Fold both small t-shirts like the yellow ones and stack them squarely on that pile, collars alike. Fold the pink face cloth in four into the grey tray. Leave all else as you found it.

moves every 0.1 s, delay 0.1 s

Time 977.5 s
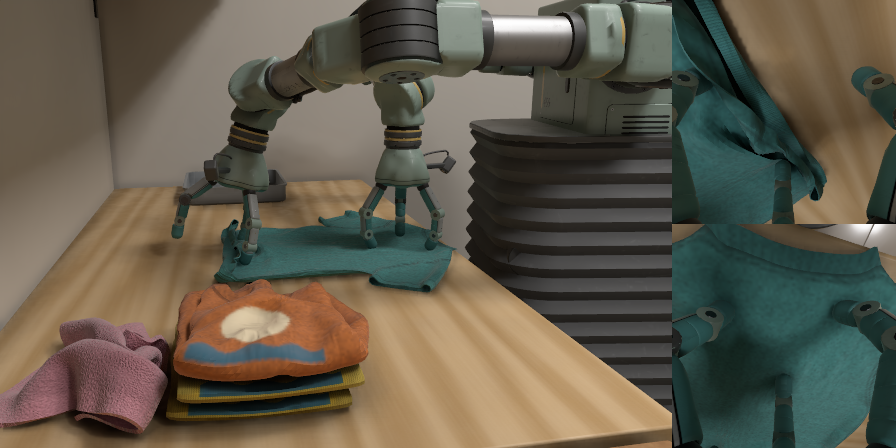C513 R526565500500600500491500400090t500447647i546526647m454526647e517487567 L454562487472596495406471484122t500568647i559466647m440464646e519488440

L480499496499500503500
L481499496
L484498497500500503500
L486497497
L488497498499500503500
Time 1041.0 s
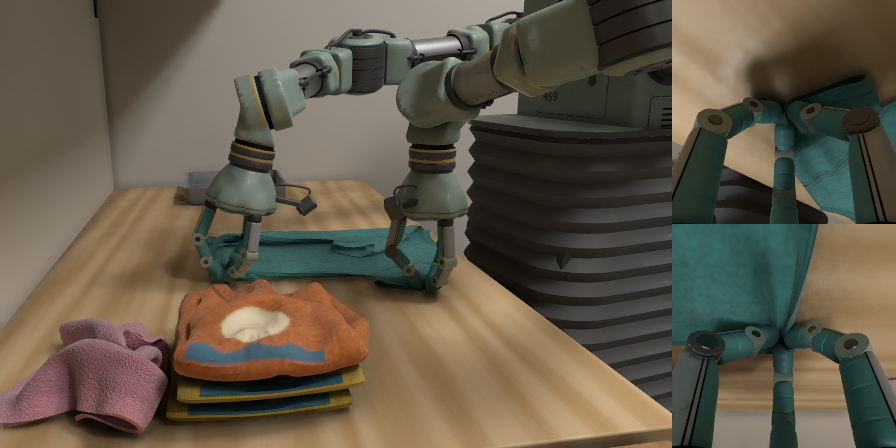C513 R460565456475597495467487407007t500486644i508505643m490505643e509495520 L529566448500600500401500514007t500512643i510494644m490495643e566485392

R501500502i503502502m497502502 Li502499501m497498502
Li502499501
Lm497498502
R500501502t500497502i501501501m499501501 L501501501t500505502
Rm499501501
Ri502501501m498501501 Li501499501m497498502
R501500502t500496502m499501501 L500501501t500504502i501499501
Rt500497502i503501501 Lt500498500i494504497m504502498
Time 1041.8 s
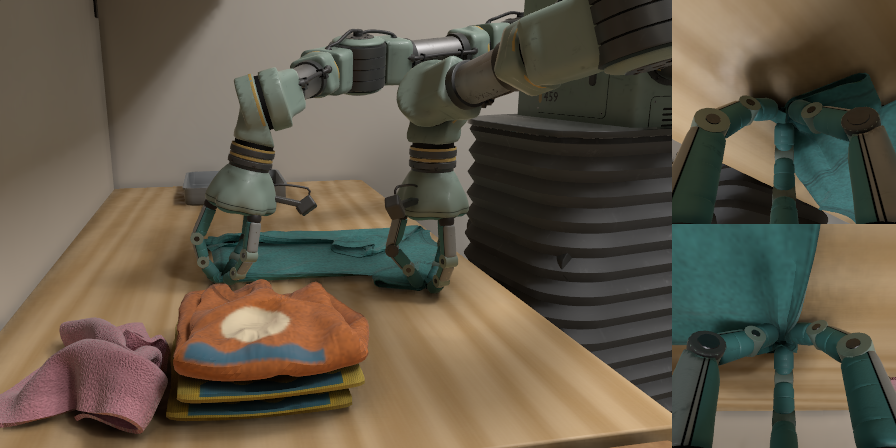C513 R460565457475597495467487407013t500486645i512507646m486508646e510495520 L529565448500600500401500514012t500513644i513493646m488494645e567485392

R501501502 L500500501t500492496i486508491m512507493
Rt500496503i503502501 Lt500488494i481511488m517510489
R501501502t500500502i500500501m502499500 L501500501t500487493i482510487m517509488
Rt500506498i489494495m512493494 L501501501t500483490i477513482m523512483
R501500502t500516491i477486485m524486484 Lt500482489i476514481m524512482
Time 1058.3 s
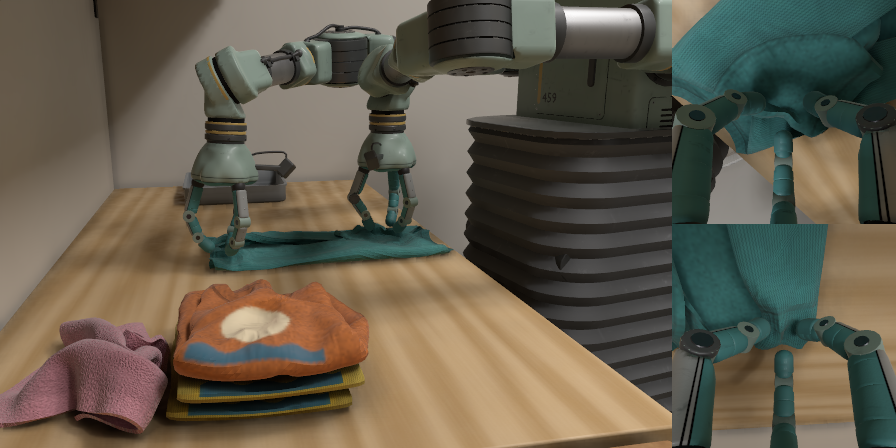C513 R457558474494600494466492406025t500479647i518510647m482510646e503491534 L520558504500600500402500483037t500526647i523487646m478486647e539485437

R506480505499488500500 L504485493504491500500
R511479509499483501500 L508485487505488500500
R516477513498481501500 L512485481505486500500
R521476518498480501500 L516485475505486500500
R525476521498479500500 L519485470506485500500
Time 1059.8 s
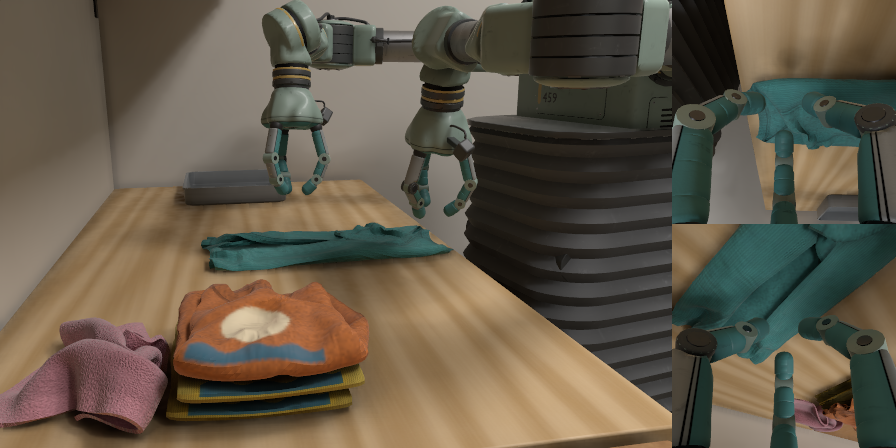C513 R483542492500598482546484412029t500477646i520511647m480511646e499486571 L535547479497598520427511432036t500526647i523487646m477487647e558490401

R524501509497483501500 L508501492502488498500
R523502509497484501500t500499500i501501500m499501500 L508502493502489498500
R522502508498486502500t500499500 L507502495502490498500
R521502507498487501500t500499500i501500500 L507503496502491498500
R520502506498488501500 L505503496502491498500
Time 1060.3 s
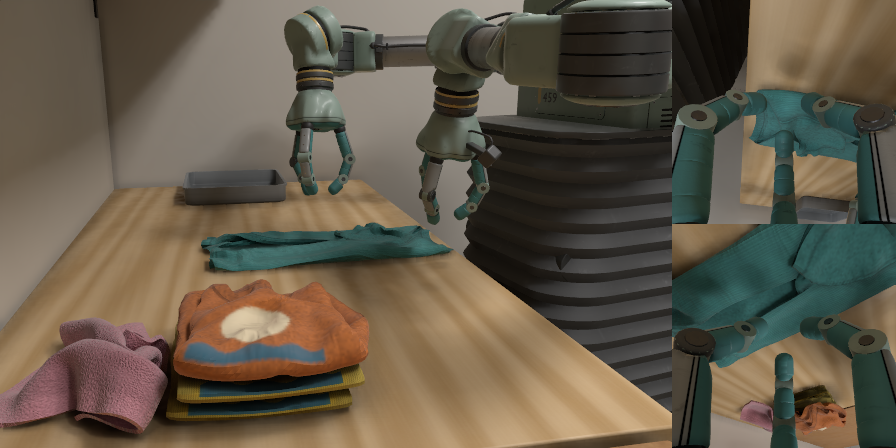C513 R493543496502598478566482427032t500476646i521512647m479512646e500490578 L539548476496597522441516421035t500525647i522487646m477487647e563493396

R517502506498489501500i501500500 L505503497502492499500
R512502504499492501500 L504502498
L503500499500497500500
hold
L501499500
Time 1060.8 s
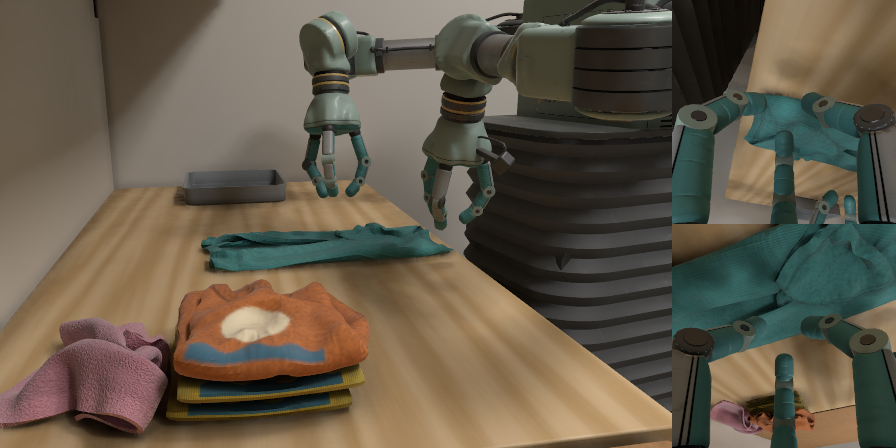C513 R499544498504597477576482437033t500475646i522512647m479513646e501492581 L540549474496597524449519416035t500525647i522487646m477487647e565496394

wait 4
L501499501
hold
hold
B500500495
B499500481
B498499462
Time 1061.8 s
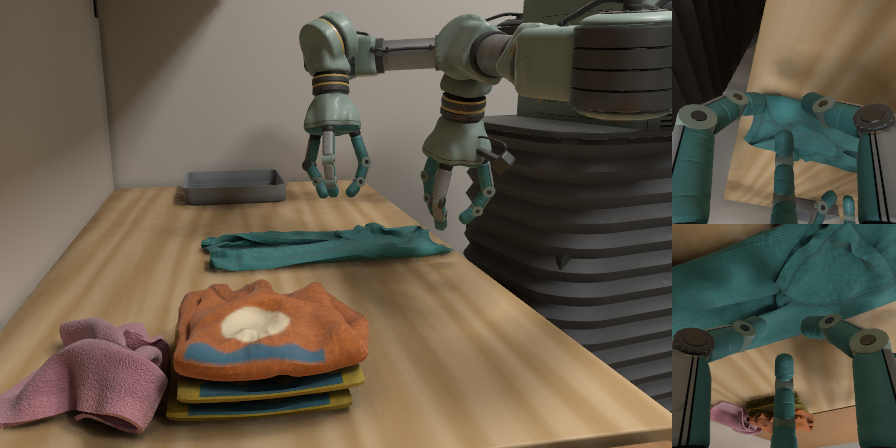C513 R499544498504597477576482437033t500475646i522512647m479513646e501492582 L540549475496597524449518416035t500525647i522487646m477487647e564496394

B498499449
B498499448
B499499457
B499499474
hold
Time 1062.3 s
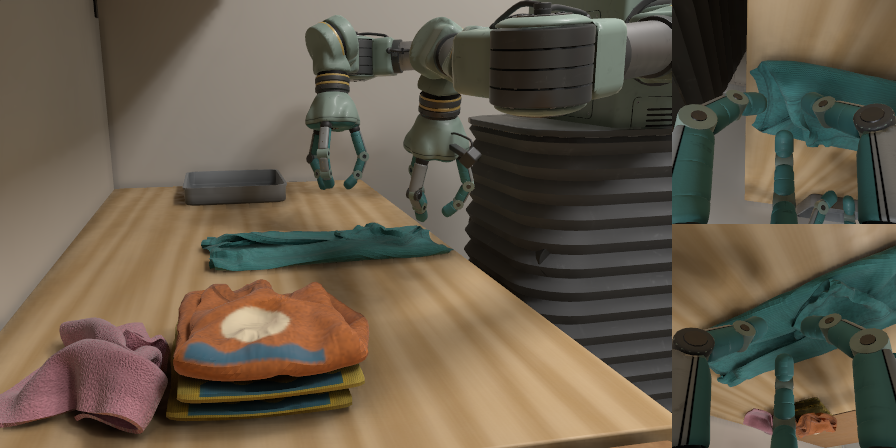C513 R499544518500597476565482426034t500475646i522512647m479513646e513492600 L536549488499597524437518425035t500525647i522487646m477487647e547496405

hold
hold
hold
hold
R502499501
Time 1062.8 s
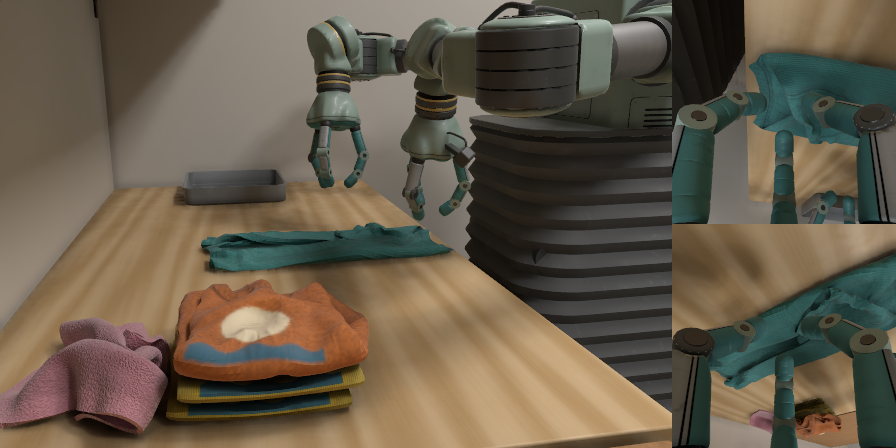C513 R499544519500597476564482425034t500475646i522512647m479513646e515492601 L535549489500597524436518426035t500525647i522487646m477487647e545496406

R508501500500499500500 L502500500
R515503499500497500500 L503501499500499500500
R522506498500495500500 L504503498
R526507498499494501500 L504504498500498501500
R531509498499494501500 L504505498501498501500
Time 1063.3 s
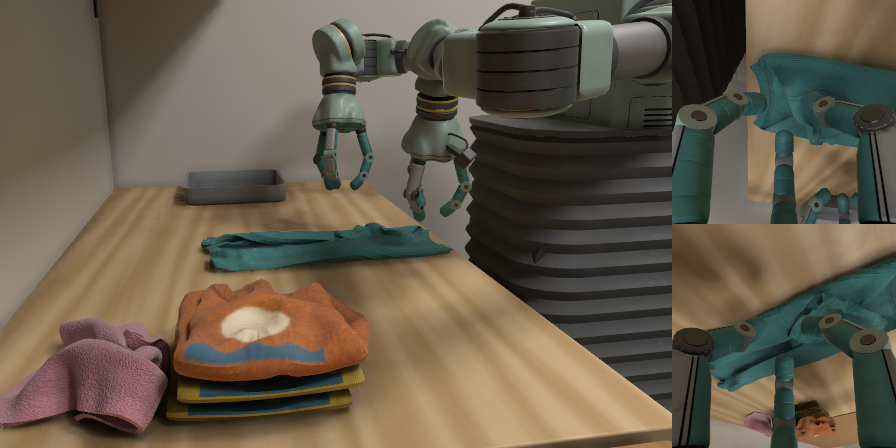C513 R502545519501597476566482427034t500475646i522512647m479513646e515493602 L536550489500597524436518425035t500525647i522487646m477487647e546496406

R534510498499493501500 L505505499501497501500
R538511497499493500500 L505506498
R539511497499492500500 L505506498500497501500
R539511497499492500500 L505506498500497501500
R538511497499492501500 L506506498
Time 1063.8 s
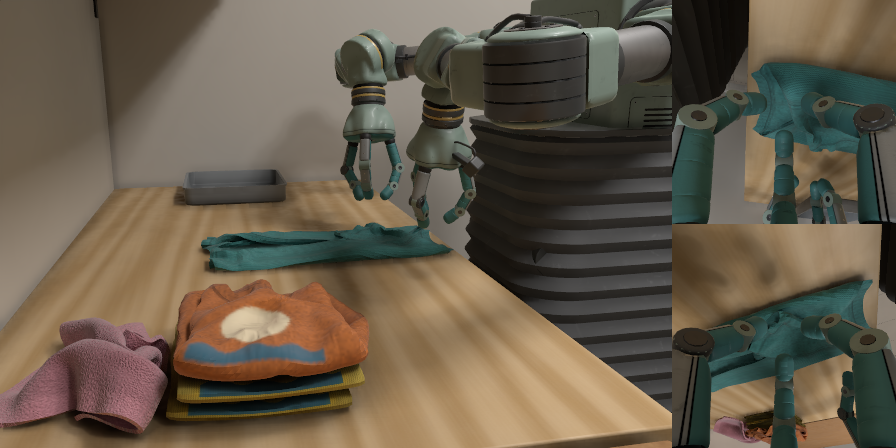C513 R516550518502597475573481434034t500475646i522512647m479513646e515496602 L537553488498597525439518423035t500525647i522487646m477487647e547499404

R535510497500493501500 L505505498500498501500
R532509497500494500500 L505504498501498501500
R527507498500494500500 L504503498
R523506498499495500500 L503503499501498501500
R516504499 L502502500500499500500
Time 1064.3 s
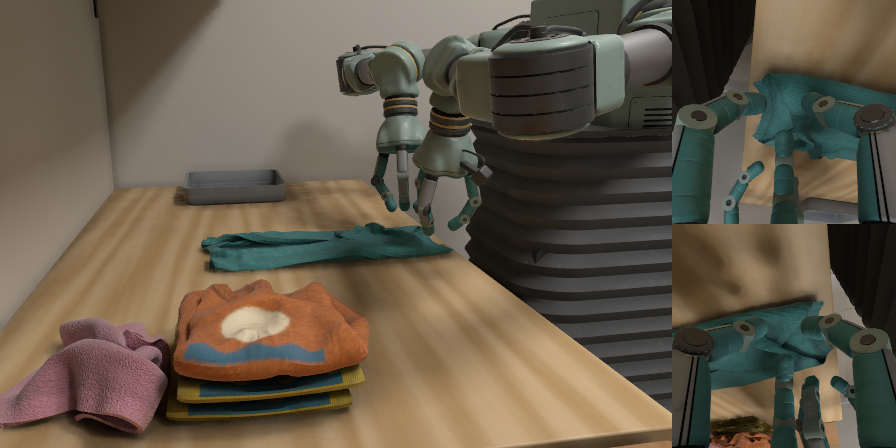C513 R530555516504597475579482442034t500475646i522512647m479513646e515500599 L539555487496597526441518421035t500525647i522487646m477487647e549501403

hold
hold
hold
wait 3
R500499501
hold
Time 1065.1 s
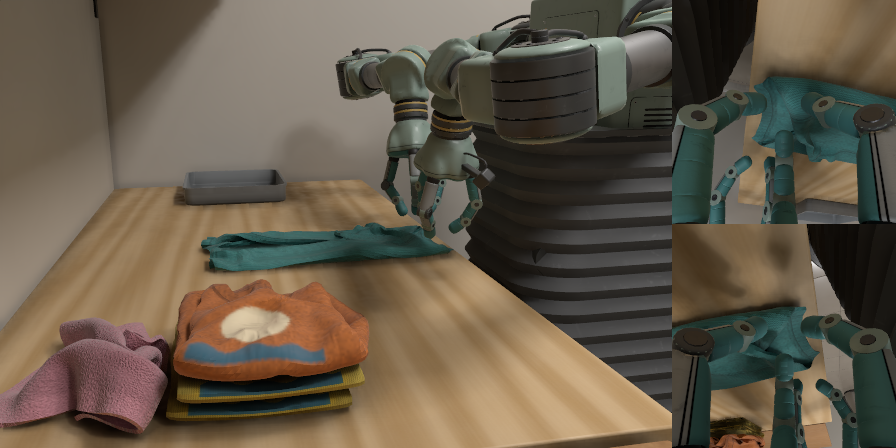C513 R534556516504596474581481444034t500475646i522512647m479513646e514501598 L539556487496597526442518421035t500525647i522487646m477487647e549502403

hold
hold
R501501499 L501501500
R501503498 L501503501
R501506497 L501506501
R500508497 L501508501
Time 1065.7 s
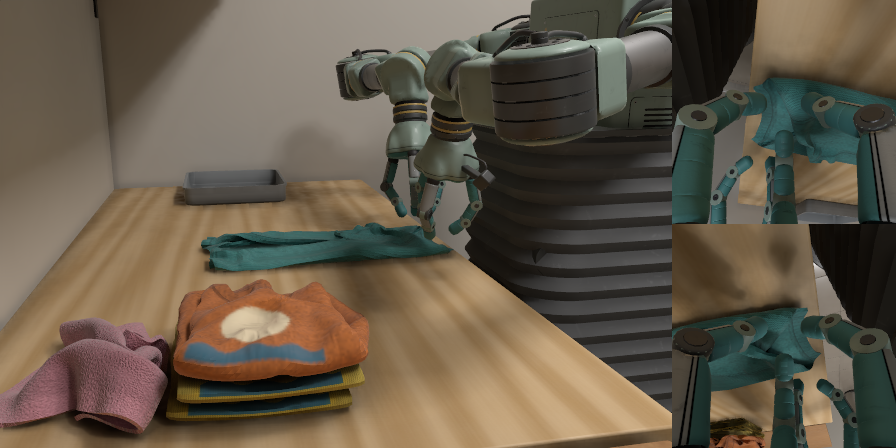C513 R534557515504597474581481444034t500475646i522512647m479513646e515502599 L539557487496597526442518421035t500525647i522487646m477487647e549502403

R500509497 L501509501
R500510496 L502510502
R500510496e502514496 L502510502
R500509496501499500500 L501509502
R500508497 L501508501
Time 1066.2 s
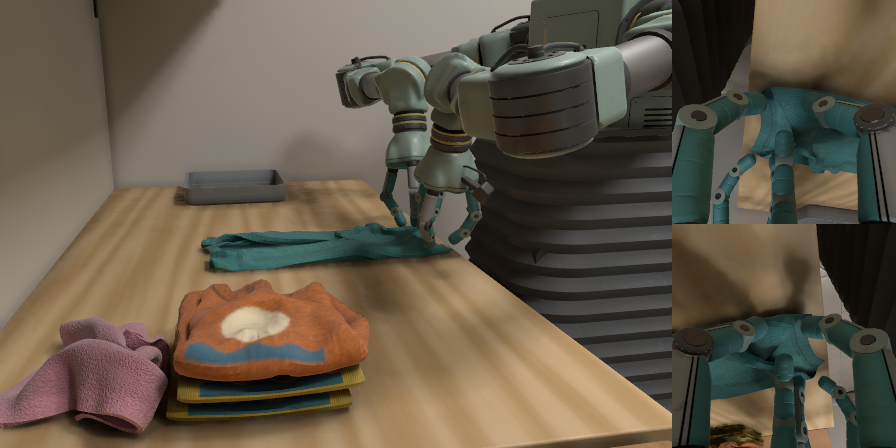C513 R534561514505597474581481445034t500475646i522512647m479513646e515505597 L539561488496597526442518421035t500525647i522487646m477487647e549505403

R500506498 L501506501
R501504499500500500500 L501504501
hold
hold
hold
hold
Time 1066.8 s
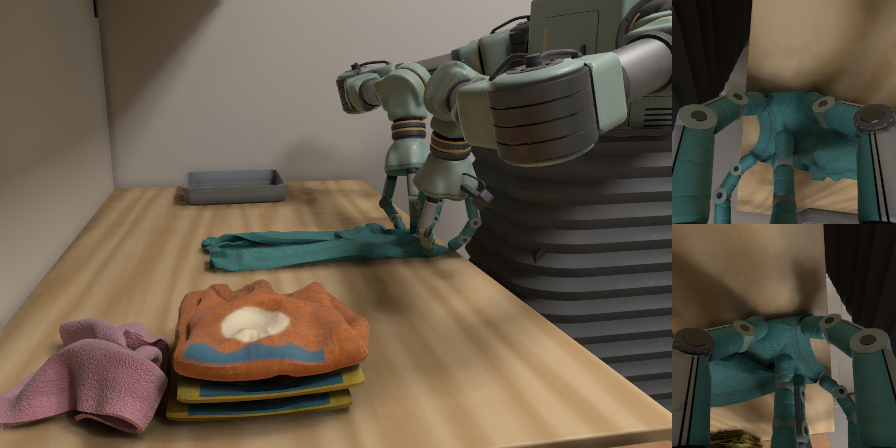C513 R533564513505597475581482445034t500475646i522512647m479513646e515508596 L539563488495597526442518421035t500525647i522487646m477487647e549507404

R501499500 L501500500t500501500
R501500500
L501501501
R501501500 L501502501
hold
Rt500502500i498499500m502499500 Lt500498500i498501500m503501499
Rt500508497i488494495m510494496 Lt500491497i488507495m513507494
R501500499t500517493i478487488m521488489 Lt500482492i477513487m525514486
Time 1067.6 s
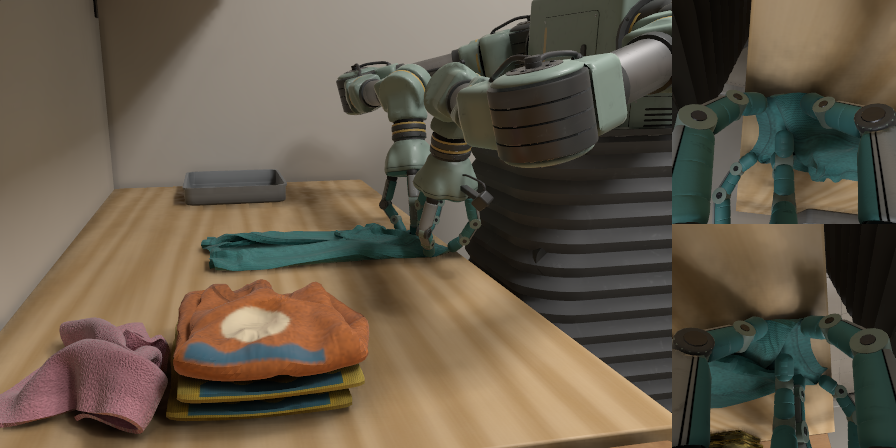C513 R533564513505597475581482445031t500476646i521512647m480512646e515509596 L539564488495597525442518421032t500523646i521488646m479488646e549508404

Rt500521490i474485483m525485484 Lt500477488i471517480m530517480
Rt500512495i486492492m514492492 Lt500486493i483510489m517510489
R501500500t500503500i497498500m502498501 L501500501t500494499i492504497m507504498
Rt500500501i501500502m498501503 L500501501t500498501i497501501m502501501
Rt500499502i502501503m497502504 L500502501t500500501i500500501m500499502
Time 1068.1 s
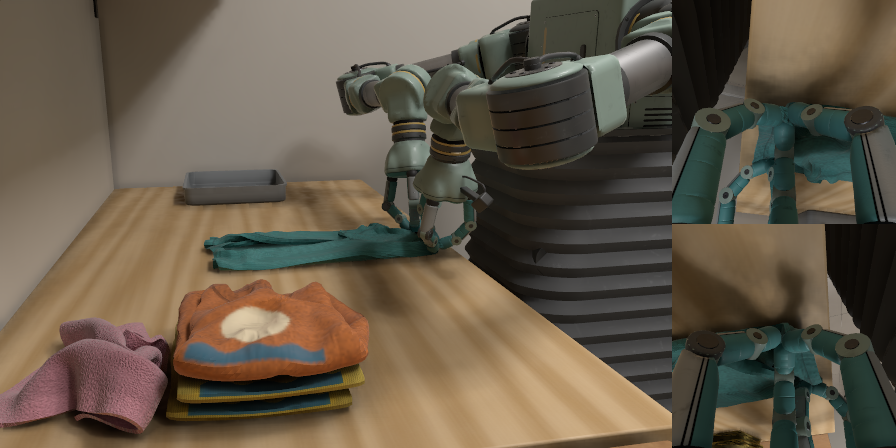C513 R533564513505597475581482445001t500488642i506504640m495503639e515509596 L539564488496597526442518421003t500512642i508496640m493496640e550508404

R501500500i502501503m497502503 L500502501t500500501i501500502m499499502
Rt500498502i503502503m496502503 L501502501t500501501i502499502m497499502
R501500500m497502502 Lt500502502i503499502m496499502
R501500500 Lt500503502i503499502m496499502
Ri502501501m498501501 Lm497498502
